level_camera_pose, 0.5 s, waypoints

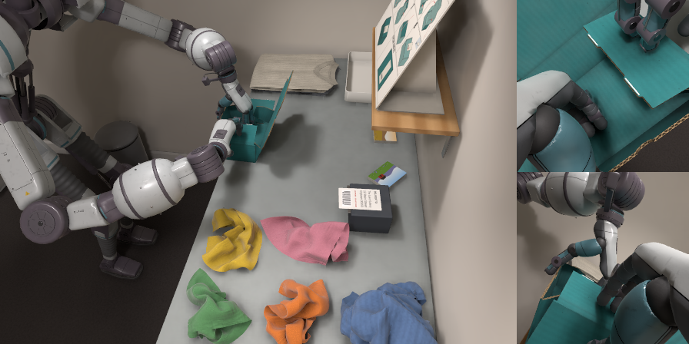R -147 846 980, 17 82 54, 25 -57 78, 50, tips 21 23 153, 30 92 155, 6 94 155. L -163 889 1143, -39 91 13, -86 -42 30, 63, tips 21 -16 153, 30 -100 155, 6 -100 155. Base. Camera 1728, -5 71 70, 100 7 0
R463712495517582554525443578050t500500500i500500500m500500500 L459722536461591513414458530063t500500500i500500500m500500500 B500500500

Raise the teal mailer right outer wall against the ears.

R464713495517582554525443578051i500501501 L459725536458590515415456530072t500497500i501478499
